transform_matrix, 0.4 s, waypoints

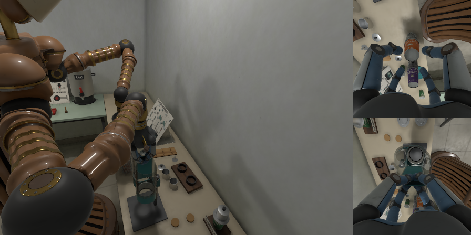R 451 -326 395, 9 -7 -99, -68 73 -12, 2, tips 0 -7 178, 9 3 179, -1 15 174, -15 1 174. L 407 1 303, 0 0 -100, -86 -51 0, 76, tips 0 48 179, 47 0 179, 0 -47 179, -47 0 179. Base. Camera 313 -869 948, 40 77 -50, 91 -40 10
right matrix: -0.729 -0.679 0.089 0.451 -0.685 0.725 -0.074 -0.326 -0.015 -0.115 -0.993 0.395; gripper: 0.002; thumb: 0.000 -0.007 0.178; index: 0.009 0.003 0.179; middle: -0.001 0.015 0.174; ring: -0.015 0.001 0.174
left matrix: 0.510 -0.860 -0.005 0.407 -0.860 -0.510 0.003 0.001 -0.005 0.003 -1.000 0.303; gripper: 0.076; thumb: 0.000 0.048 0.179; index: 0.047 0.000 0.179; middle: 0.000 -0.047 0.179; ring: -0.047 0.000 0.179
base: 0.000 0.000 0.000

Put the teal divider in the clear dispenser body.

right matrix: -0.730 -0.678 0.090 0.451 -0.683 0.726 -0.074 -0.326 -0.015 -0.115 -0.993 0.385; gripper: 0.000; thumb: 0.000 0.012 0.165; index: -0.021 0.000 0.158; middle: 0.010 0.004 0.167; ring: -0.004 -0.008 0.168
left matrix: 0.512 -0.859 -0.005 0.407 -0.859 -0.512 0.003 0.001 -0.005 0.003 -1.000 0.303; gripper: 0.075; thumb: 0.000 0.047 0.179; index: 0.048 0.000 0.178; ring: -0.048 0.000 0.178
